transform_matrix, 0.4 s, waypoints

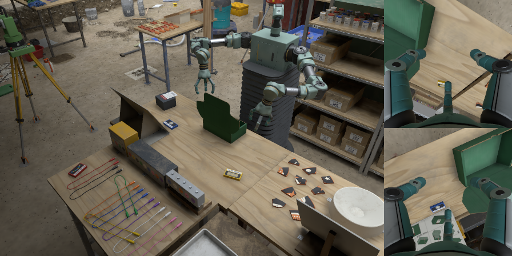R 526 -184 978, 20 26 -94, 73 60 32, 96, tips 0 -56 146, 48 28 146, -48 28 146. L 568 277 952, 13 -20 -97, -79 57 -22, 96, tips 0 56 146, 48 -28 147, -48 -28 147. Base. Camera 1852 1063 2030, -55 -58 -60, -70 71 -4
right matrix: -0.652 0.731 0.200 0.526 0.755 0.603 0.259 -0.184 0.069 0.320 -0.945 0.978; gripper: 0.096; thumb: 0.000 -0.056 0.146; index: 0.048 0.028 0.146; middle: -0.048 0.028 0.146
left matrix: -0.593 -0.795 0.131 0.568 -0.801 0.566 -0.195 0.277 0.081 -0.221 -0.972 0.952; gripper: 0.096; thumb: 0.000 0.056 0.146; index: 0.048 -0.028 0.147; middle: -0.048 -0.028 0.147
base: 0.000 0.000 0.000

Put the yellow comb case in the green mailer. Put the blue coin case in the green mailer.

right matrix: -0.406 0.904 0.136 0.542 0.912 0.391 0.123 -0.224 0.058 0.174 -0.983 0.957; index: 0.049 0.028 0.146; middle: -0.049 0.028 0.146
left matrix: -0.146 -0.984 0.101 0.583 -0.986 0.137 -0.092 0.309 0.076 -0.113 -0.991 0.937; thumb: 0.000 0.056 0.147; middle: -0.049 -0.028 0.147
